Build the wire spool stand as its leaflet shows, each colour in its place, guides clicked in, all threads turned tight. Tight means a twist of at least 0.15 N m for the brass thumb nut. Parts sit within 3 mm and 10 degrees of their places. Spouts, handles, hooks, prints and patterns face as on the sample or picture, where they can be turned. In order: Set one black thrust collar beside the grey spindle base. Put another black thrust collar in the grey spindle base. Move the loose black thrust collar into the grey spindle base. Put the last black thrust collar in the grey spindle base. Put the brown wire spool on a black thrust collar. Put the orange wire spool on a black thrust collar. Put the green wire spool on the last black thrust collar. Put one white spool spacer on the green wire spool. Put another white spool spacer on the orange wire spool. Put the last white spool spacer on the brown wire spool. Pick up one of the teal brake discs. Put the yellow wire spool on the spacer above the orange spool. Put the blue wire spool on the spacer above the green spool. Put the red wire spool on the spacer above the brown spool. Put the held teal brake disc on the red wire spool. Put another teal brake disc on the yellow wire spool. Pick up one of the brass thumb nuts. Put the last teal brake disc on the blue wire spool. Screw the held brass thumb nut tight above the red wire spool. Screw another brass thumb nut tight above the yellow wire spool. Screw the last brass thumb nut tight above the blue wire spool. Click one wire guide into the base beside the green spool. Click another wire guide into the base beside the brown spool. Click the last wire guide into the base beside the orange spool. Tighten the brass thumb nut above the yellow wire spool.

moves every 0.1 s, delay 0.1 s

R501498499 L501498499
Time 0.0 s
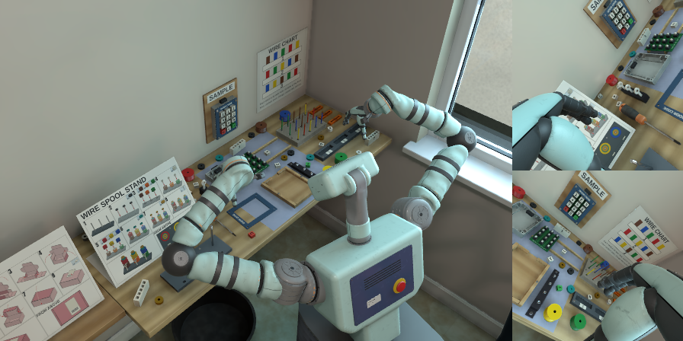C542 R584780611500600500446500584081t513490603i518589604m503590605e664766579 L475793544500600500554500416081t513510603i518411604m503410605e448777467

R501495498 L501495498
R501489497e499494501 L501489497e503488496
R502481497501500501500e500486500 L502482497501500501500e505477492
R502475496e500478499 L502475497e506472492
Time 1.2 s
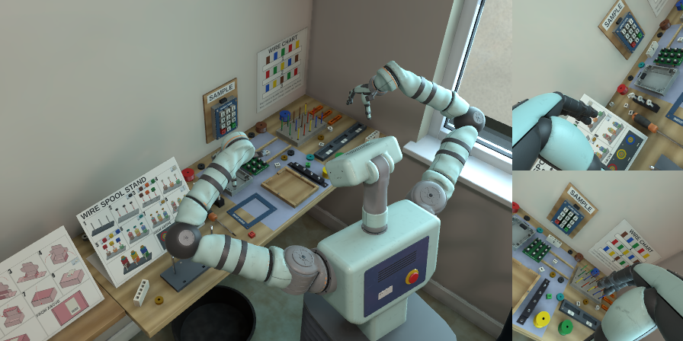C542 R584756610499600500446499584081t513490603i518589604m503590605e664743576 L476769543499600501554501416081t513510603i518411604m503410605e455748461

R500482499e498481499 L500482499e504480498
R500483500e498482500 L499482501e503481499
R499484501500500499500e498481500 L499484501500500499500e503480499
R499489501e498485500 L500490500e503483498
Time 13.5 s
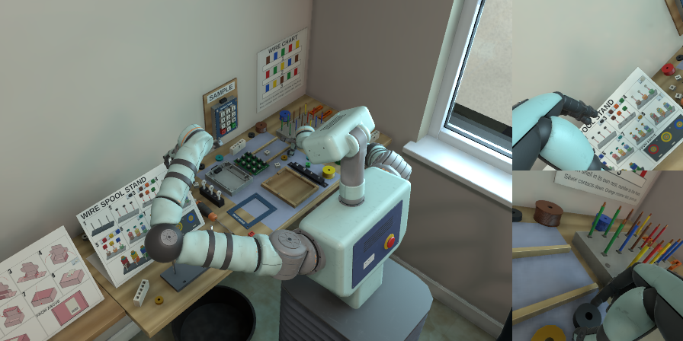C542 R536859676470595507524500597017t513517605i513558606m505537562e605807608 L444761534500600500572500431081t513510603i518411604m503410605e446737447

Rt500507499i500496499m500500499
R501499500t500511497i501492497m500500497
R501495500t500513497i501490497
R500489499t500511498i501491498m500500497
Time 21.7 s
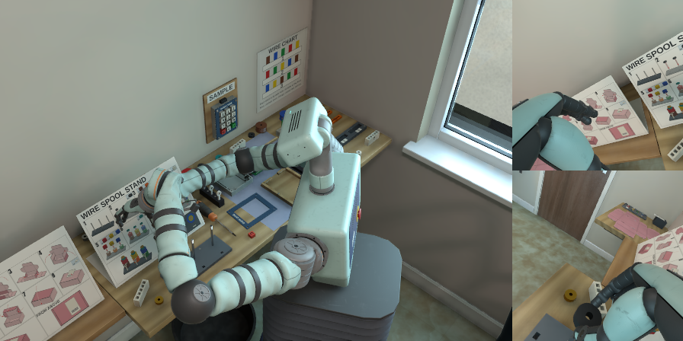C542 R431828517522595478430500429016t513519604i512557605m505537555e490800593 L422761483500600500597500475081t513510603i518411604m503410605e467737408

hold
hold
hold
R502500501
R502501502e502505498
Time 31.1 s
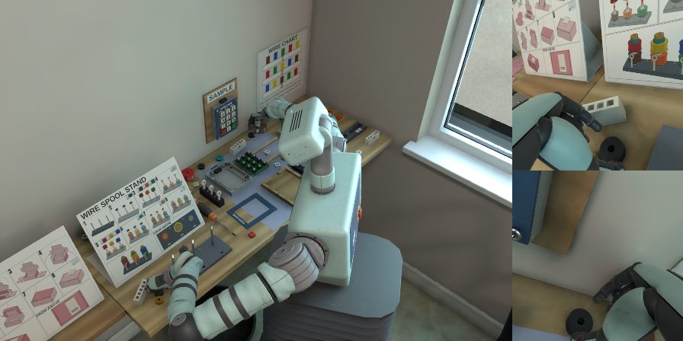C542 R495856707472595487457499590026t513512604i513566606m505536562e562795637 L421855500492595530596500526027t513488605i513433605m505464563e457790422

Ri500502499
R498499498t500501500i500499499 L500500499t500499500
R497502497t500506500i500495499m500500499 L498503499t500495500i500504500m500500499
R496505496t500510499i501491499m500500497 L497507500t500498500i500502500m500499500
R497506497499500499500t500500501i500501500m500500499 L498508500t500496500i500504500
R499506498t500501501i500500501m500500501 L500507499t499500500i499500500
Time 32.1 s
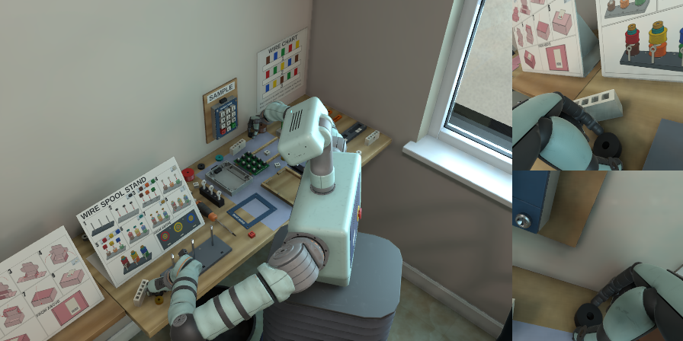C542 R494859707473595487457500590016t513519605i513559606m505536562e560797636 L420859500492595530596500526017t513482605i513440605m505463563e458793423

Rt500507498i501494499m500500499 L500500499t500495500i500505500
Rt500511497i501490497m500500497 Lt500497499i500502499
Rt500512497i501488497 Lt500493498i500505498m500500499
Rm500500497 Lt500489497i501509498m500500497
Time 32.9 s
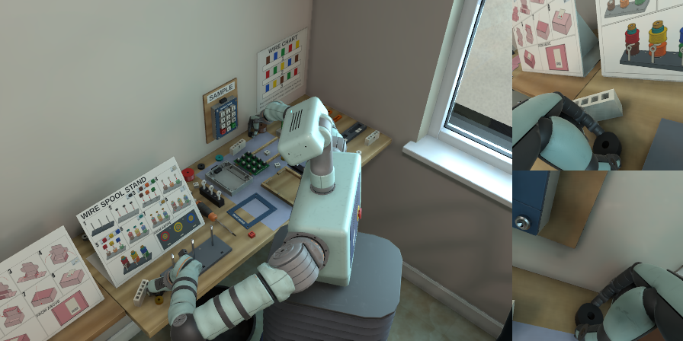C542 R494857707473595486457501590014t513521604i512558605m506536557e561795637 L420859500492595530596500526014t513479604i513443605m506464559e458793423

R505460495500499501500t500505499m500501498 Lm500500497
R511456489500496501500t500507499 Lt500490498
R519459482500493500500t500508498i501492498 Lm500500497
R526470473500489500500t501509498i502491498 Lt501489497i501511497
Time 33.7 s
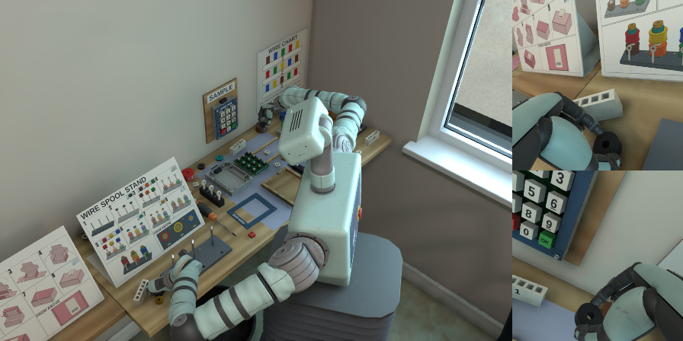C542 R509834688476595481437500577014t513521604i513558605m506537554e592775633 L420859500492595530596500527014t514479604i513443605m506463553e458793423

R497494450500483500500 Lm500500501
R487495450499484500500i501489497 Lm500500502
R481496451499484500500
R479495452499484500500 Lm500500502
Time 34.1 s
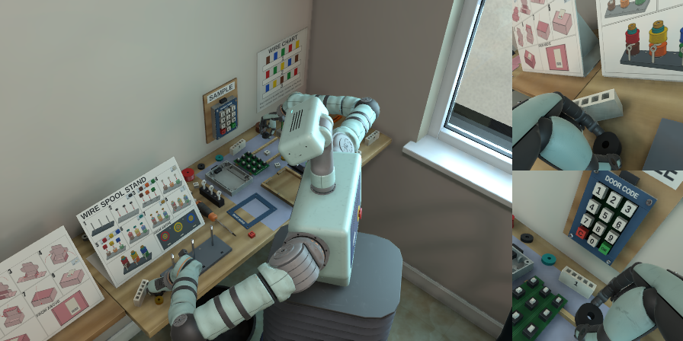C542 R506833666482595476420500560014t513521604i512558605m506537553e596774631 L420859500492595530596500527015t513480604i513442605m506463554e458793423

R478495452499485501500 Lt500493499i501506499m500500501
R478495452499485501500 Lt500492499i501507499
R478494452500485500500 Lt500491498i501508498m500500498
R478495452500485500500 Lt500490498i501510498
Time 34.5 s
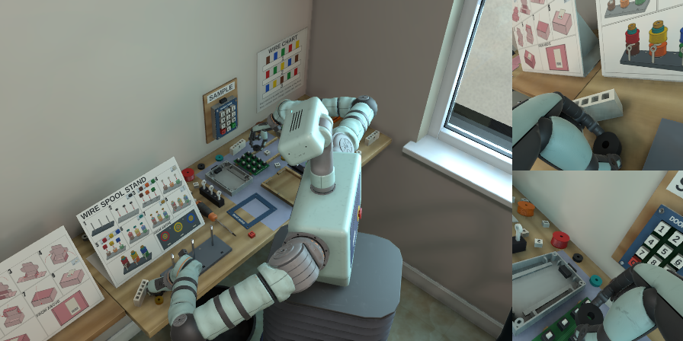C542 R497831645488595472408501540014t513521604i512558605m506537553e592772633 L420859500492595530596500527015t513480604i513442605m506463556e458793423

R479495452499485501500 Lt500489497i501511497
R478495452499485501500 Lm500500499
R477495452500485500500
R478494452500486500500 Lt500489498
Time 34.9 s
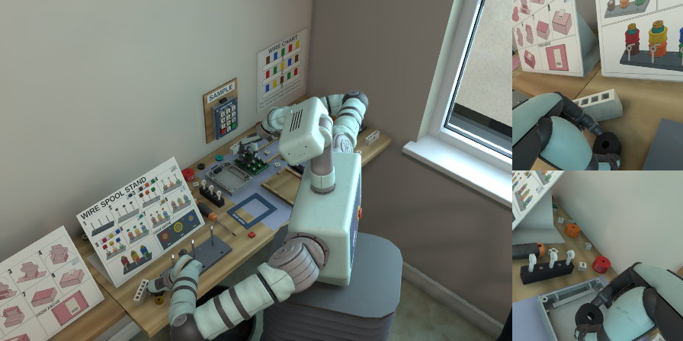C542 R487830624495595470402501518014t513521604i512558605m506537553e581767638 L420859500492595530596500527014t513480604i513443605m506463553e458793423

R478494452499486501500e468503509 Le500501501
R478494452499485501500e469520507
R478494452500485501500e466531505
R477494452500485501500e462537502
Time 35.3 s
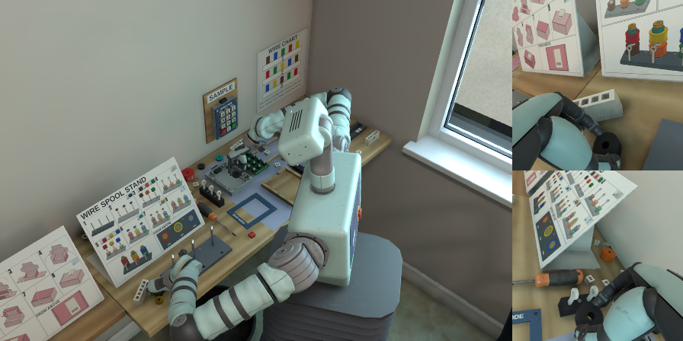C542 R478828604502595469400501497014t513521604i512558605m506537553e567773641 L420859500492595530596500527014t513480605i513443605m506463553e458793423

R477495451500485501500
R478495451499485500500
R478494451499485500500
R478494451500485501500
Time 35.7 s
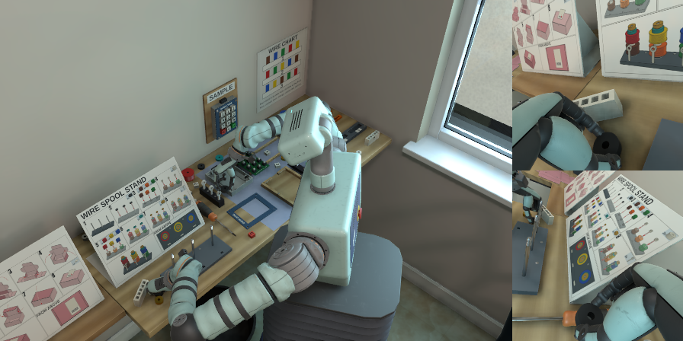C542 R468827583509595470403501474014t513521604i512558605m506537553e547788639 L420859500492595530596500527014t513480605i513443605m506463553e458793423

R478495451500486501500
R478495452500486500500
R479495452500485500500e450517476
R479495452499486501500
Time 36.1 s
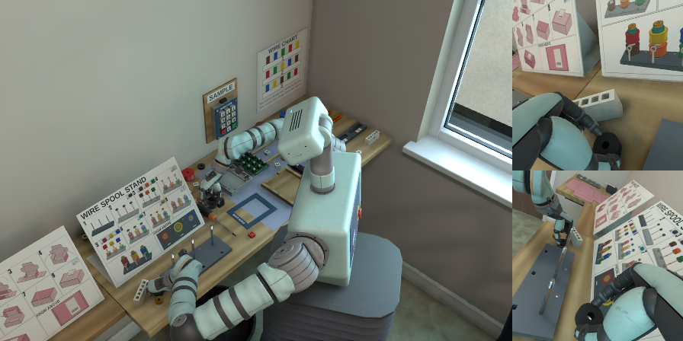C542 R458826561515595473412501453014t513521604i512558605m506537553e524796631 L420859500492595530596500527014t513480605i513443605m506463553e458793423

R479495453499486501500
R480495455500486500500
R482496459500488501500
R486500467500491501500
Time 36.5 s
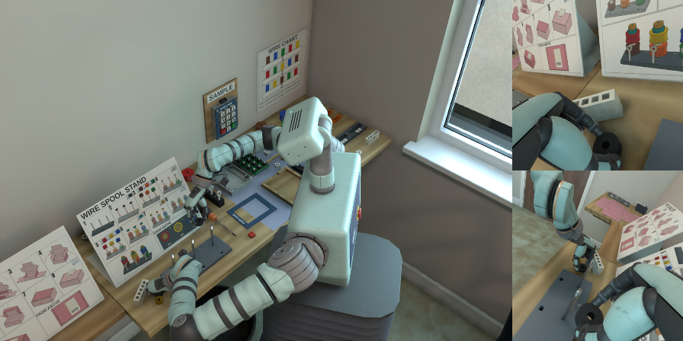C542 R449824541521595477424501435014t513521604i512558605m506537553e505797617 L420859500492595530596500527015t513480605i513443605m506463553e458793423

R491505478500494501500
R496509489499497501500
R499510497t500509498i502491498
R501505500500500500500t500505499i502494499
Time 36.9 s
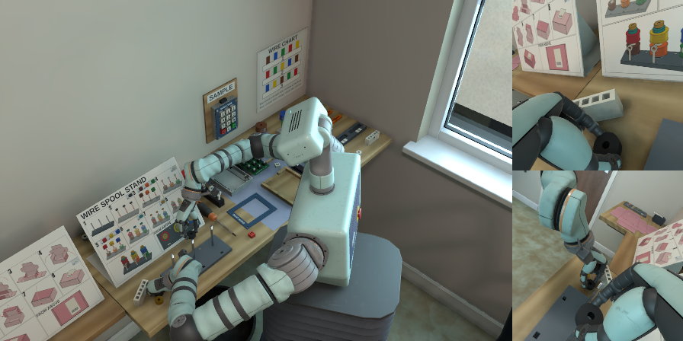C542 R446828533522595478430500429014t513521604i512558605m506537553e501800611 L420859499492595530596500527015t514480605i513443605m506463553e458793423

Ri501494499m500500501 Lt498489497
Rm500500502
hold
Rm500500502
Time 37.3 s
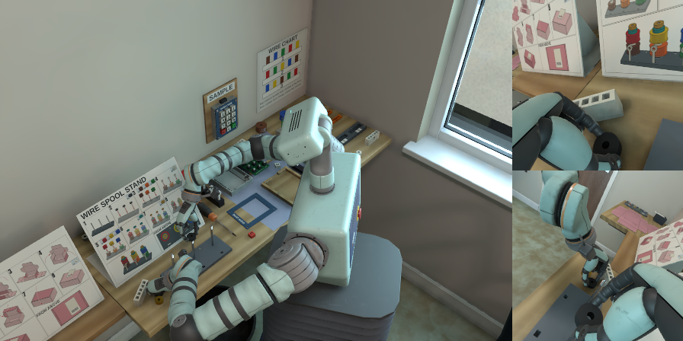C542 R446829533522595479430500429015t513520604i513558605m506537554e501800611 L420859499492595530596500527014t513480604i513443605m506463553e458793423

R501499500
R500499500
R500499499
hold
hold
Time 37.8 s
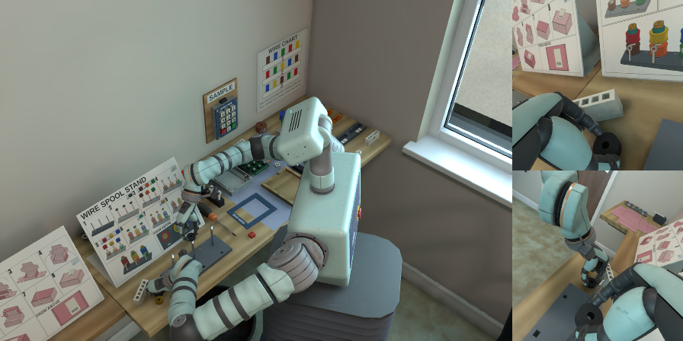C542 R446829533522595479430500429015t513520604i513558605m506537556e501800611 L420859499492595530596500527014t513480604i513443605m506463553e458793423

R502500500
R503503501
R503505500
R502505500
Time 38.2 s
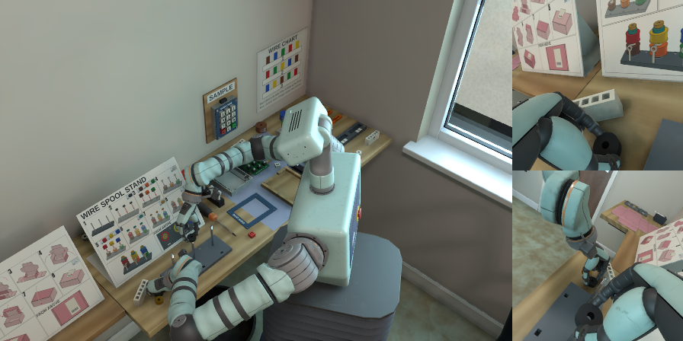C542 R446830533522595478430500429015t513520604i513558605m506537556e502801611 L420859499492595530596500527014t513480604i513443605m506463553e458793423

R501507500
R501510500
R501517500e505514495
R501524500
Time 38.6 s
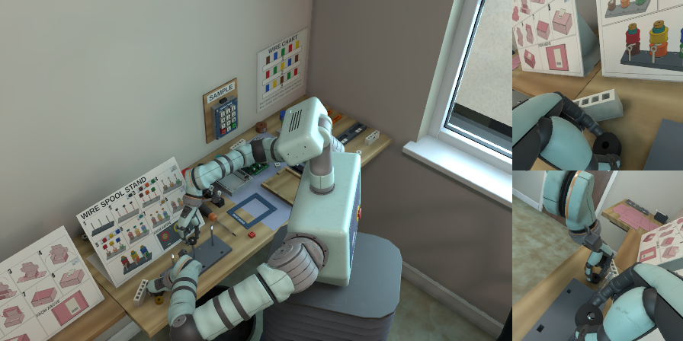C542 R446836533522595479430500429015t513520604i513558605m506537556e504805610 L420859499492595530596500527014t513480604i513443605m506463553e458793423

R501527499
R501529500
R501529500
R501526500t501506499
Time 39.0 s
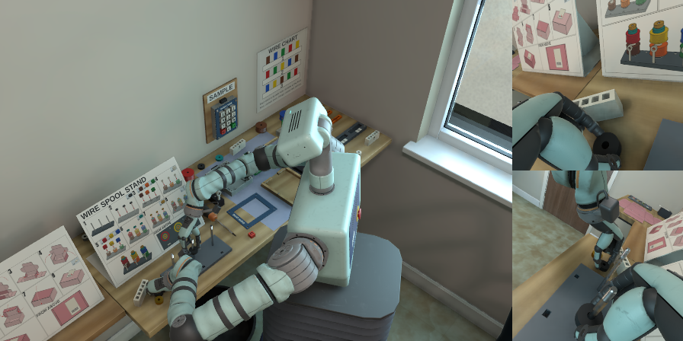C542 R446849533523595478430501429015t512520604i513558605m506537556e507811607 L420859499492595530596500527014t513480604i513443605m506463553e458793423

R501519500
R501511499499500501500t501504499i501496499
R501505500t500501500i500498500
R501502500t500499500i500501500
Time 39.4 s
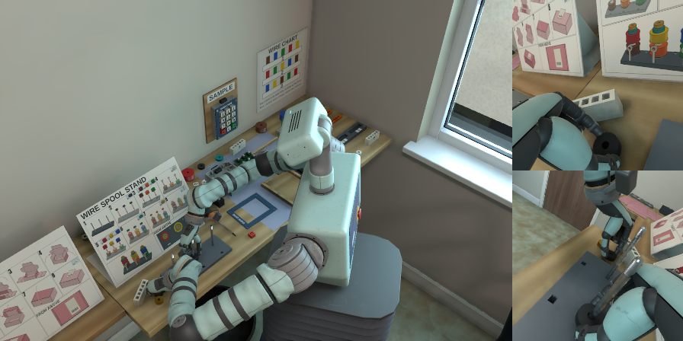C542 R446856533522595478430499429015t513520604i513558605m506537556e509815606 L420859499492595530596500527014t513480604i513443605m506463553e458793423

Rt500499500i500501500
Rt500498500i500502500
Rt500497500i500502500
Rt500494500i500505500m500500501
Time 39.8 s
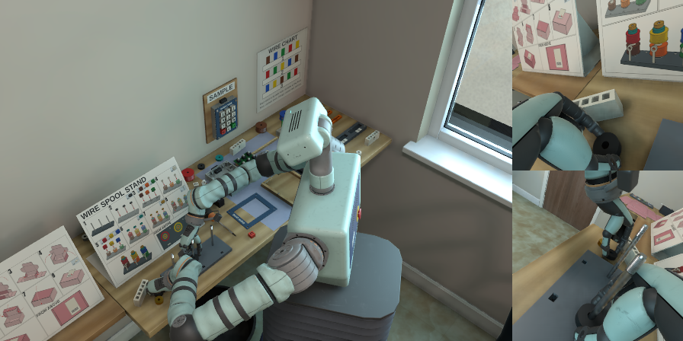C542 R446856533522595478430499429018t513518604i513561606m506537556e509815606 L420859499492595530596500527014t513480604i513443605m506463553e458793423

Rt500494500m500499504
Rt500495500m500500504
R500498500m500500504 L501499500
R500494500t500498500i500502500m500500503 L501495500
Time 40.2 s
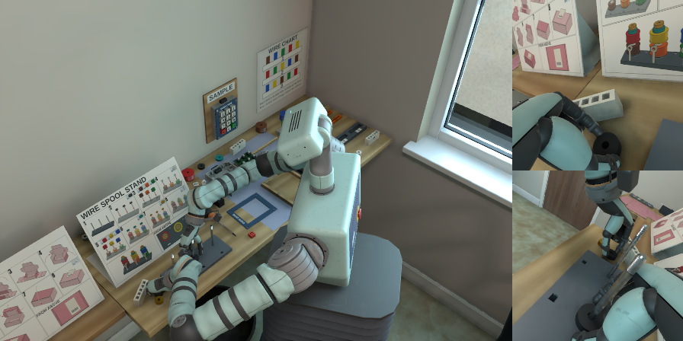C542 R446856533522595478430499429026t512512604i513565606m506537560e509815606 L420859499492595530596500527014t513480604i513443605m506463553e458793423

R501487500 L501489500
R502475502501501500500t501500500 L501477500t500492499i502507499e496486498
R502464504500502500500t500501500 L502465501500501500500t500495499i501504499e495479497
R503459509500505500500 L505456505500503500500t501495499m500500501e494476497
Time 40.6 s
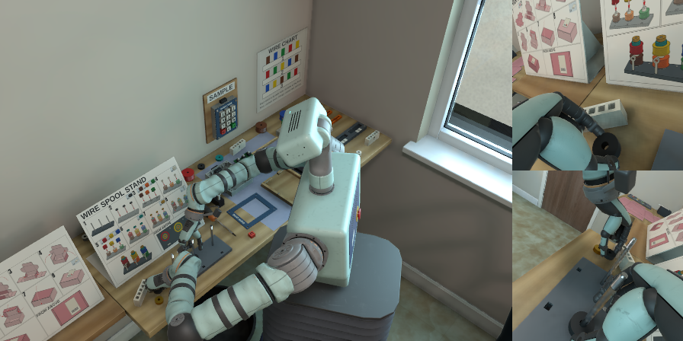C542 R446846534521595478429500430027t513512604i513566606m506537562e507810609 L420850499492595530597500526015t511480604i513442605m506463553e456787421

R505460516500509500500 L508452510500506500500t501494499i500506499m500500502e493475499
R506471524500512500500 L511456517500510500500t502493499i501508499e493478503
R507483529500515500500 L515462524500513500500t501492498i501509498m499500500e493481508
R508493532499517499500 L518470526500515500500t501493499i501507498m500500499
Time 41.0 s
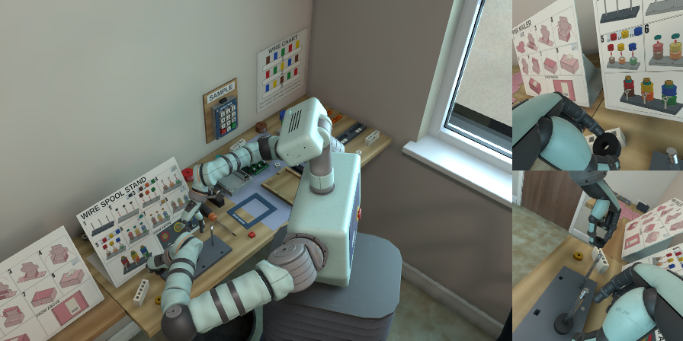C542 R448834543517595475417500444027t513512604i513566606m506537562e512803619 L424832507496595531599500512015t512480604i513443605m505463555e453777422

R507499533499518499500 L517478526500515500500t501495500i500505499
R507501533500518500500e527501516 L514487521500512500500t501495499m500500501
R507501533501517500500e527501514 L510496514500509500500
R508502533501517500500e526499514 L506504507
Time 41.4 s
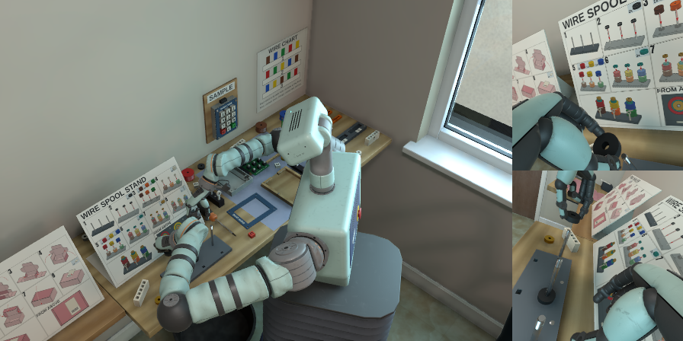C542 R451834558510595470405500469027t513512604i513566606m506537562e524803627 L430826516502595531600500493015t512480604i513442605m505463555e451775426

R508502532500518500500 L503508502500502500500
R507501532500518500500 L502506501
R507501532500518500500 L501502500
R508501532500518500500
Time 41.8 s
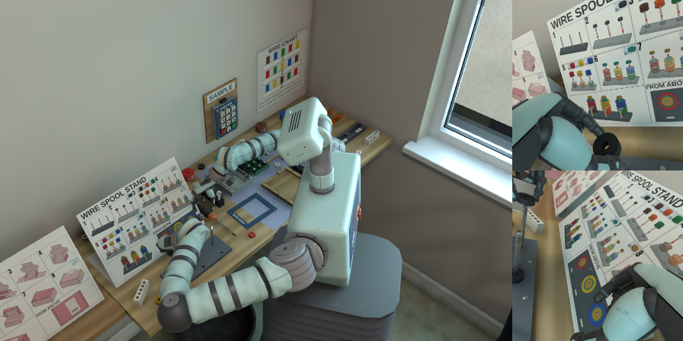C542 R453835573501595468400500496027t513512604i513566606m506537562e536801632 L431829517502595531600500492015t512480604i513442605m505463555e451777427

R508501533501517500500
R507501532501517500500
R507501532500518500500
R507501532500518500500
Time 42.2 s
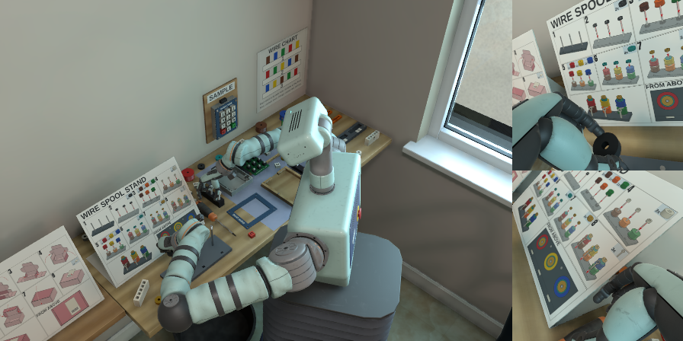C542 R456836588492595469403500523027t513512604i513566606m506537562e546799635 L431829517502595531600500492015t512480604i513442605m505463555e451777427

R507501532501518500500
R508501532501518500500
R508502531500518500500
R507502531500518500500
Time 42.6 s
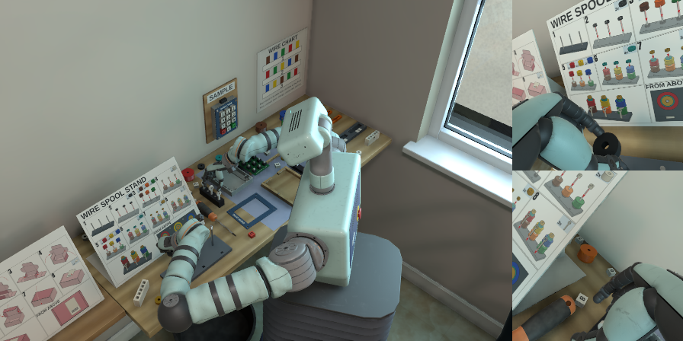C542 R459837602484595472413500549027t513512604i513566606m506537562e553797637 L431829517502595531600500492015t512480604i513442605m505463555e451777427

R507501532501518500500
R507501532501518499500
R507501531501518499500
R506500531501518500500 Lt502495500m500500501
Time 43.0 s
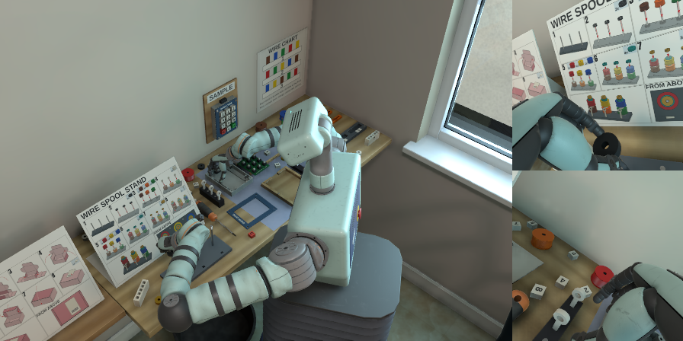C542 R461838617478595478430500571027t513512604i513566606m506537562e558795637 L431829517502595531600500492015t512480604i513442605m505463555e451777427

R504501530500518500500
R501501529500518500500
R498501528501518500500
R493500527501518500500
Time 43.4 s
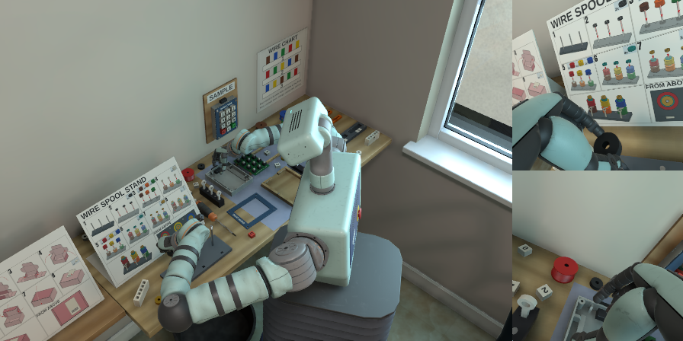C542 R461839631473595485452500588027t513512604i513566606m506537562e557797637 L431829517502595531600500492015t513480605i513442605m505463556e451777427

R489500526501517500500
R486501524501517500500
R483501523500518500500
R479501522500518500500
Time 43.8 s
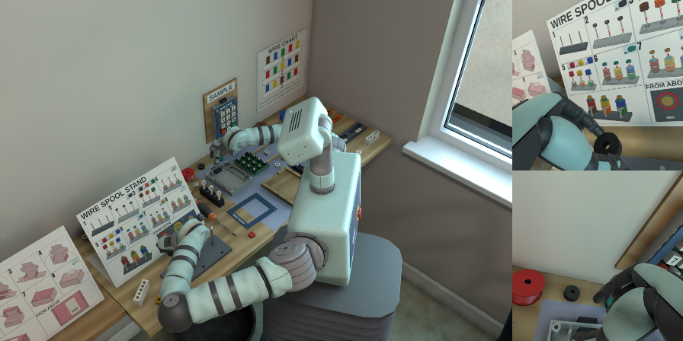C542 R455841643470595492477501597027t513512604i513566606m506537562e548801634 L431829517502595531600500492015t513480605i513442605m505463556e451777427

R477500521501518500500
R479504519501516500500
R482510516501514500500
R487519512501511500500
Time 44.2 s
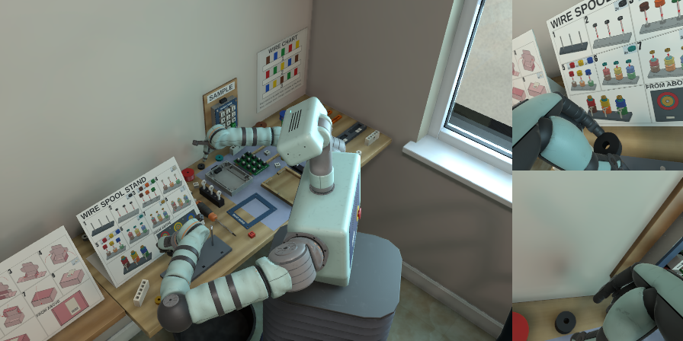C542 R446844652470595500502501600027t513512604i513566606m506537562e534805629 L431829517502595531600500492015t513480605i513442605m505463556e451777427

R491528507501507501500
R496525503 Lt499495499
R499517500
R500508499
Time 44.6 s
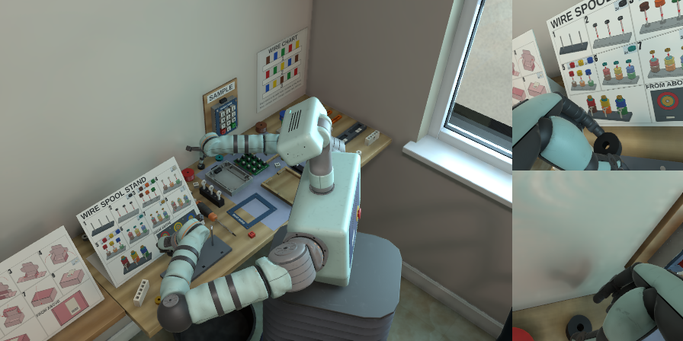C542 R443855655469595502508500600027t513512604i513566606m506537562e530809626 L431829517502595531600500492015t513480605i513442605m505463556e451777427

R501501499
hold
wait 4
R501498498
hold
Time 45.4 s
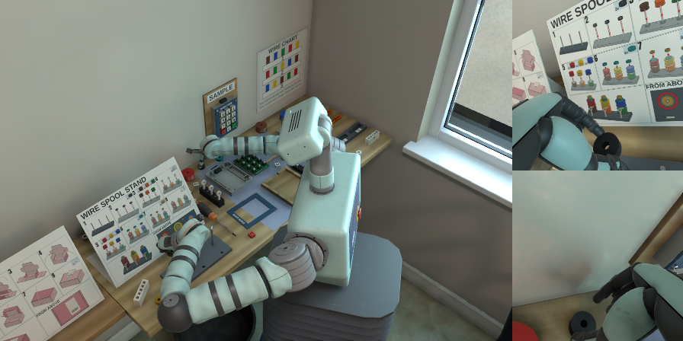C542 R443855655469595503508500600027t513512604i513566606m506537562e530809625 L431829517502595531600500492015t512480605i513442605m505463556e451777427

hold
R501501499t500502500i500498500 L501500499
R501505498t500504500i500496500 L501501500
R501506498t500501500i500499500 L501503500
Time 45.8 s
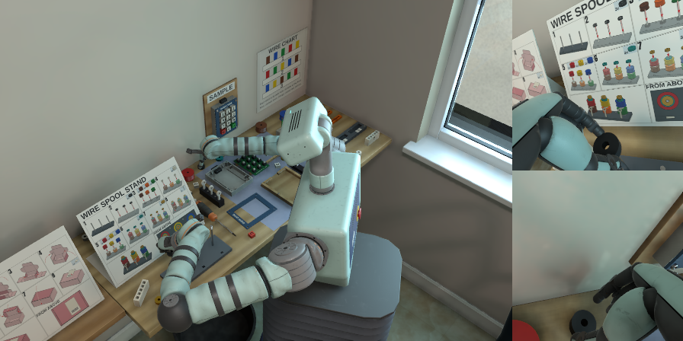C542 R443856654469595503508500600025t513513605i513565606m506537562e530809625 L431829517502595531600500492015t512480605i513442605m505463556e451778427

R501506499t500502500i500497500 L501505499
R501504499t500505500i500494500 L501507499
L501510499
R501499499t500505500i500493500 L501517499
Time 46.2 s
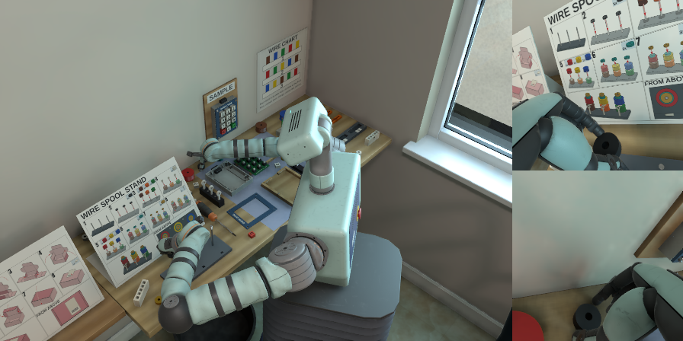C542 R443859654469595503508500600019t513517605i513560606m506537562e530810624 L431832517502595531600500492015t512480605i513442605m505463556e452780427

Rt500504500i500493500 L501524499t502495499
Rt500502499i500496499 L501528499
Rt500506499i501493498m500500499 L501529499e504517503
Rt501511498i502490497m500500497 L501528500e504515504
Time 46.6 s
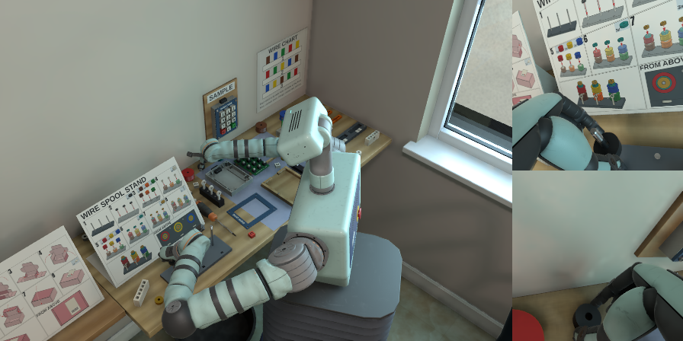C542 R443859654469595503508500600016t513518605i512557606m506537562e530810624 L431844517502595531600500492015t513480605i513442605m505463556e454788428

Rt501512497i502490497 L501526499e504515503
Rt501513497i502489497m500500497 L501519499
Ri501489497m500500497 L501511499t500496499i501504499
L501505499t500499500i500501500
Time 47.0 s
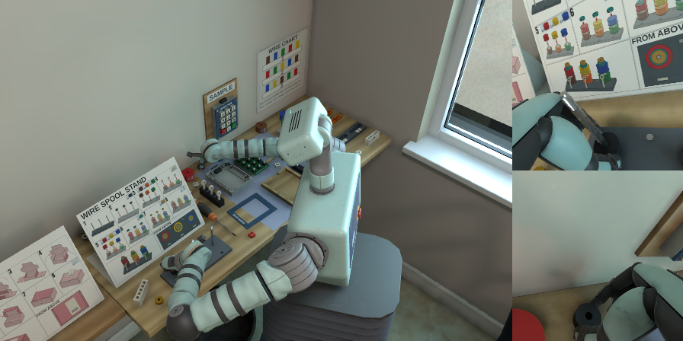C542 R443859654469595503508500600014t513520604i513556605m506537558e530810624 L431854517502595530600500492015t514480605i513442605m505463556e455793429

Rm500500497 Lt500501500i500499500
L501499500t500501500i500499500
Lt500502500i500498500
Rm500500498 L500499499t500503500i500498500
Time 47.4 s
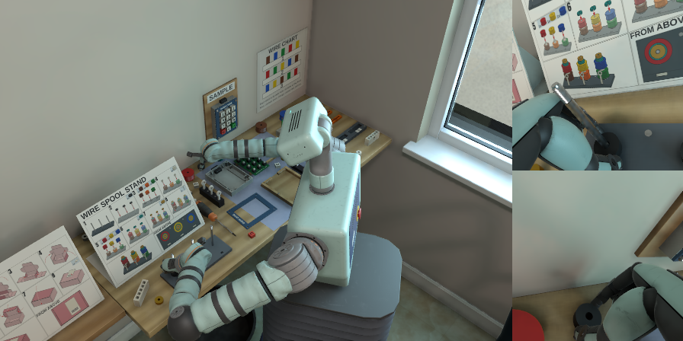C542 R443859654469595503508500600014t513520604i512556605m506537555e530810624 L431856517502595531600500492017t513482605i513441606m505463556e455794430

Lt500505500i500495500m500500501
Lm500501503
Lm500501504
Rt500511498m500501499 L501498499m500500504
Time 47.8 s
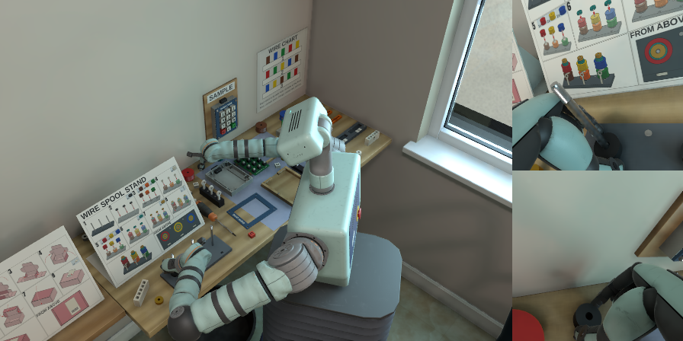C542 R443859654469595503508500600014t513520604i512556605m506537553e530810624 L431856517502595531600500492024t513486605i513436606m505463558e455794429

R501493499 L501494499t499500500m500500503
R501486499e498494503 L501488498m500500502
R502475496500498500500e501491506 L498478493
R503465491500496500500e505491508 L494469487m500500501
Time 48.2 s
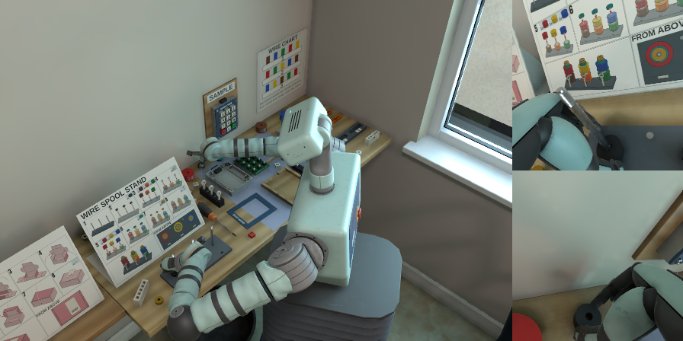C542 R443856654469595502508500600015t513519605i512556605m506538553e531808626 L431852516502595531600500492024t513486605i513435606m505464562e455790428

R506468483500492500500e510493509 L490463479
R509477476500488500500 L487460473
R510484471500485500500 L485459471
R511489467500482499500 L485459471
